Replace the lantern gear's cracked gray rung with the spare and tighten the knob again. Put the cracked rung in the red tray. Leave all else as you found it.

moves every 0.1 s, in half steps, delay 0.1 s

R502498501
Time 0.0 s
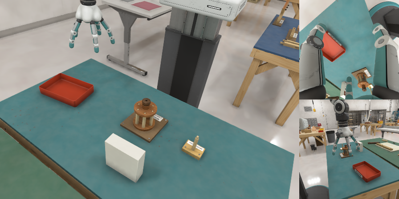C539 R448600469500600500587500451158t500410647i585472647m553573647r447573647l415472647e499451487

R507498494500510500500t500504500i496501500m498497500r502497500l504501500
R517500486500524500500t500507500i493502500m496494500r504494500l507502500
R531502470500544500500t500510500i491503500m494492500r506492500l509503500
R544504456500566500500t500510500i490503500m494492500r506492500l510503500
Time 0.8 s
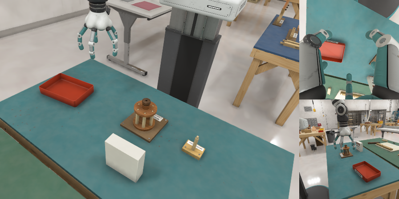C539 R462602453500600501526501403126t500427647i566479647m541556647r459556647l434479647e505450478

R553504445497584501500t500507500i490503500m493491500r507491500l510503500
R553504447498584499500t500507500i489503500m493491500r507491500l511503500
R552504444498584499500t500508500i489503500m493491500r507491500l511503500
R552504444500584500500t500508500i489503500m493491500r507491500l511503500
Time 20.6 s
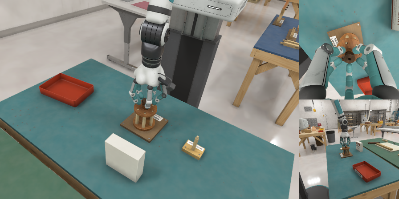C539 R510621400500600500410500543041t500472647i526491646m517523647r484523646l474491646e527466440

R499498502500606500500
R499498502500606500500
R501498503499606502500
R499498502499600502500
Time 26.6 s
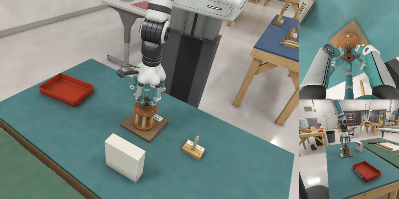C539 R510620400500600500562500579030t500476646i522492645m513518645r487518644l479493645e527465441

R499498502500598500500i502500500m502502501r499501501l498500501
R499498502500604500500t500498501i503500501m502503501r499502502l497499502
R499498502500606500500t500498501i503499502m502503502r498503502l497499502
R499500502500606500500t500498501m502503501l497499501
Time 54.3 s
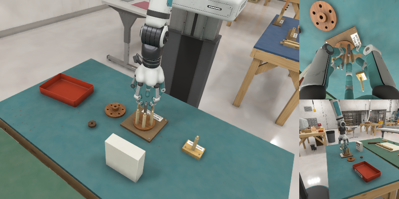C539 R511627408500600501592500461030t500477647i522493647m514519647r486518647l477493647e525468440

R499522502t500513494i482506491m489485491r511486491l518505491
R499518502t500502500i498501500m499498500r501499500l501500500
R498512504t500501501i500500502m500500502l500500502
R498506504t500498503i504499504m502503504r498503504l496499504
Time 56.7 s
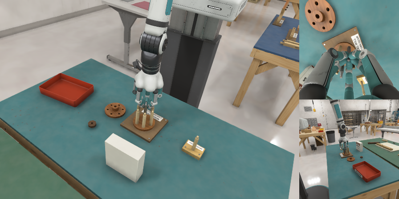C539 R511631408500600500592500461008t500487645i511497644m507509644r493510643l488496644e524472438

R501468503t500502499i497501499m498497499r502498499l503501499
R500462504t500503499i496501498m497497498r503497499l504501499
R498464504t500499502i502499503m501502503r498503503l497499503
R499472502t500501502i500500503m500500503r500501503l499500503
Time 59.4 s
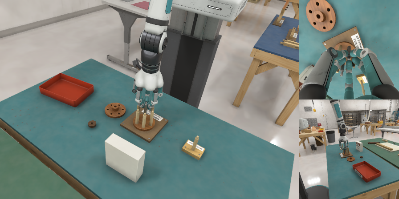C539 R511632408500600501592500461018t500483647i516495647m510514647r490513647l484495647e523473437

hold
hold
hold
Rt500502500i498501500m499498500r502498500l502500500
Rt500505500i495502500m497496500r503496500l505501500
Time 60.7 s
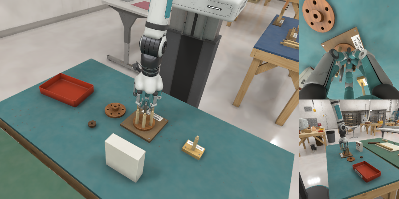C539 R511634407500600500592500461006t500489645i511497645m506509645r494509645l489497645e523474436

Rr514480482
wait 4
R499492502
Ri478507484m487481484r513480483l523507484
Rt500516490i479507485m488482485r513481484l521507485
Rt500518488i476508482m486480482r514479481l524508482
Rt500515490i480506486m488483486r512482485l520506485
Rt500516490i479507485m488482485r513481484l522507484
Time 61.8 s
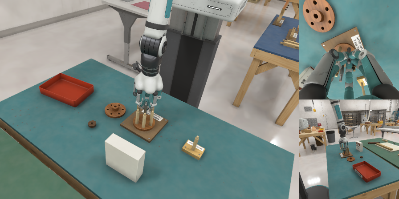C539 R511633407500600500592500461006t500488645i511496645m506509645r493509645l489497645e523474436

R499484502t500517488i477507483m487480483r514480482l524507482
R499472502t500514491i481506487m489484487r511483486l520506486
R499462502t500515490i480506486m488483486r512482485l521507485
R499458502t500514491i481506487m489484487r511483486l519506486
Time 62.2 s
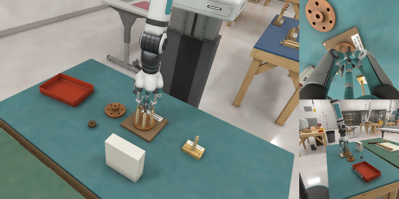C539 R511629407500600500592500461006t500488645i511496645m506509645r493509645l489497645e524470439

R500460504i482506488m490484488r511483487l519506487
R498458504502500501500
R482460516504500506500
R459464536507500514500
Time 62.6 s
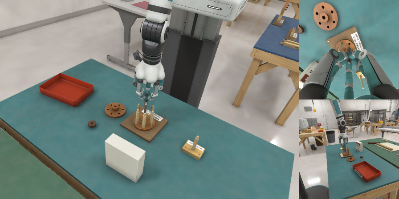C539 R509620408498600502592503461006t500488645i511496645m506509645r493509645l489497645e526463443

R437472553507500519500
R424480562509500519500t500515490i479506486m488482486r512481485l521506485
R418488568509502519500t500517488i477507483m486480483r514479482l524507482
R418494570508502521500t500520486i474508480m485478480r515477479l526508479
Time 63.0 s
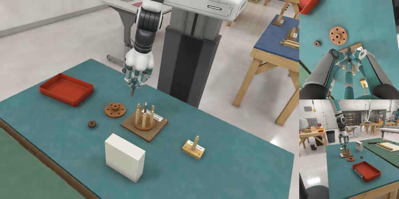C539 R494616421485599507591517461006t500489645i511496645m506509645r493509645l489496645e522459449

R414498569508500521500l527508479
R413498566510500522500
R408500557510502522500
R403500548508502521500
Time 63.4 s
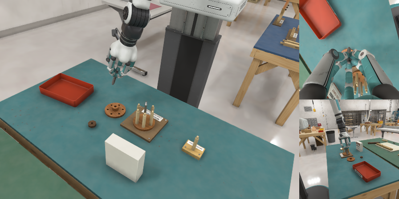C539 R477615434472595513587531463006t500489645i511496645m506509645r493508645l490496645e516459453

R398500535509500519500
R394500525509500519500
R394502516510502522500
R392504510510502522500
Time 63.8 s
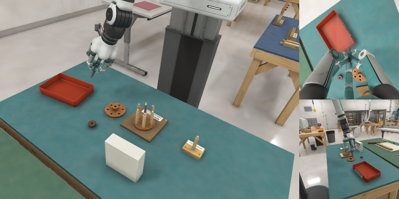C539 R452616441457588520581547464006t500489645i511496645m506509645r493508645l490496645e505465455

R393512509510500522500
R395520509509500524500
R405534507508500526500
R416550506508500526500
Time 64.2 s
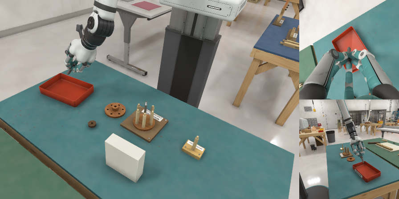C539 R431619443445580525573560467006t500489645i511496645m506509645r493508645l490496645e498473455

R443552505508500521500
R472544503507500514500
R493528501503500508500l526508480
Rt500514491i482505488m490484488r510483487l518506487
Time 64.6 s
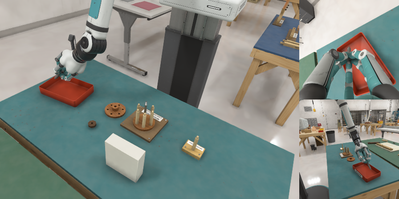C539 R421629443436571529564571471006t500489645i511496645m506509645r493508645l490497645e491490451

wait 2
Ri482506488
hold
R502502501
hold
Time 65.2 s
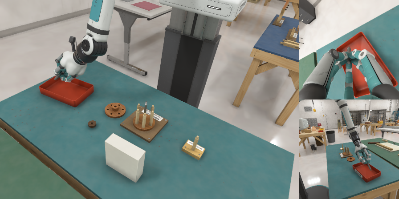C539 R421629443435571529564571471006t500488645i511496645m506509645r493508645l489497645e491491451

R502500501
hold
hold
R501516503t500511494i486504492m493488492r507487491l514504492
R501532503t500508495i490503494m495491494r505490493l511503494
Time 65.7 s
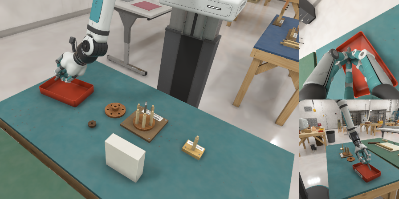C539 R421630443435571529564571471006t500488645i511496645m506509645r493508645l489497645e491491451

R501542503t500506496i492502495m497493496r503492495l508502495
R504546502t500505497i494502496m498495497r502494496l507502496
R510542498i495501497m499496498r501495497l505502497
R515534496t500504498i496501498m499497499r501496498l504501498
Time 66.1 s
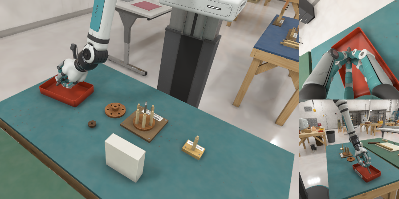C539 R421640443436571530564571471008t500487645i512496645m507509645r493509645l489496645e489501449

R516528494i497501498m499498499
R515526496t500503499i497501499
R508514497r501496498l503501499
R504504502t500502499i497500499r502496498
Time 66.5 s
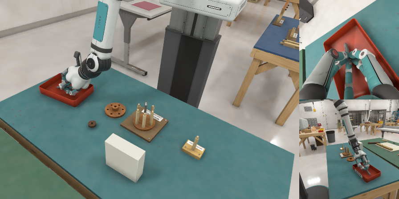C539 R424645442435570529564571471010t500488645i512496645m508511647r491510646l488496646e490505447

hold
hold
Rt500501500i498500499m498497498r502497498l502501499
R499496502i499500500m499499500r501499500l501500500
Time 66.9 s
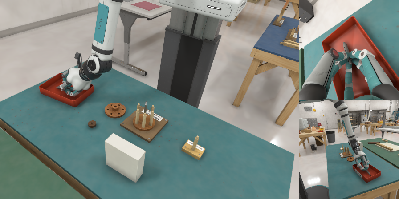C539 R425646442435570529564571471011t500488645i512496646m508511647r491510647l488496646e490506447

Rt500499500i501500500m500501500r499500500l499500500
Rm500501500r499501500
Rt500499500m501501500l499500500
R502498501t500498500i501499500l499499500
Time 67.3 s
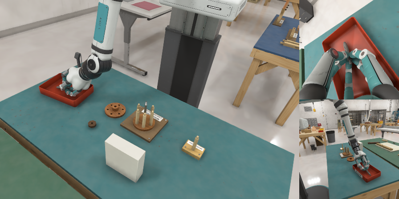C539 R424646442435571529564571471013t500487645i513496646m509513647r490512647l487496646e490505447

Rt500496500i503499500m502502500r498502500l497499500
R502496501t500492500i507497500m504505499r496506499l493497500
R499484502t500490501i510497500m506508499r495509500l490497500
R499466502t500492501i509497501
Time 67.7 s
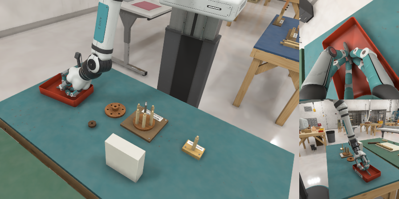C539 R424644442435571529564571471025t500479645i519494646m512516646r487516646l482494646e490504447

R502448501498500499500t500495501m503504500
R508438497497500497500
R527436479498500490500l498499500
R549442461496500485500
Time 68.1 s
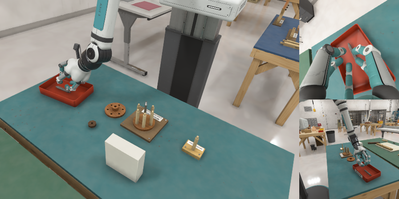C539 R426634441437572528566569470035t500475646i524492647m515520646r485521647l476493646e491495448

R567456445494500484500
R576470438492500483500
R581480433492500483500
R581486433494500484500
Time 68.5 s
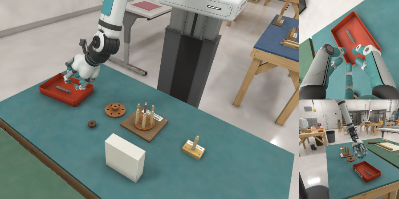C539 R440626428446580524573560467035t500475646i524492647m515520646r485521647l475492646e500483446

R581492433494500484500
R581494433494500484500
R581496433493500486500
R581496433493500486500
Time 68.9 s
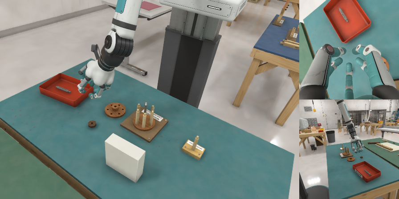C539 R460624411456587520580549464035t500475646i524492647m515520646r485521647l475492646e513479439

R582498436494500484500
R583498439494500484500
R586498445493500486500
R589498448493498486500
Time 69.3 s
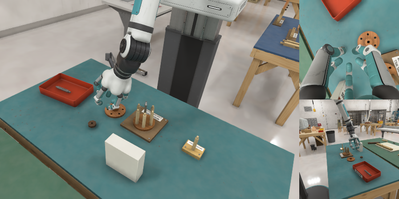C539 R479624397465592516584539462035t500475646i524492647m515520646r485521647l475492646e522478434

R591498454493498486500
R593498459494500484500
R595498464494500484500
R598498468493500486500
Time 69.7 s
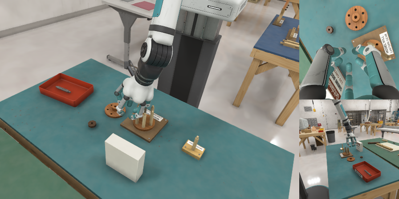C539 R500624387475596512588528462035t500475646i524492647m515520646r485521647l475492646e531477431

R599498470493500486500
R598498472494500484500
R598498472494498484500
R598498472493500486500
